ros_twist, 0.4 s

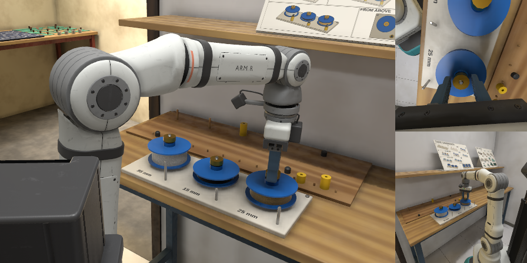R 266 -353 71, 0 0 -100, 93 -37 0, 39. Base. Camera -397 -123 438, 92 -9 -38, -9 -100 3

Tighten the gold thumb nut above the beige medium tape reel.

twist: {linear: {x: 0.000, y: 0.001, z: -0.001}, angular: {x: 0.00, y: 0.00, z: 0.08}}
gripper: {position: 0.019}
cmd_vel: {linear: {x: 0.000, y: 0.000}, angular: {z: 0.000}}
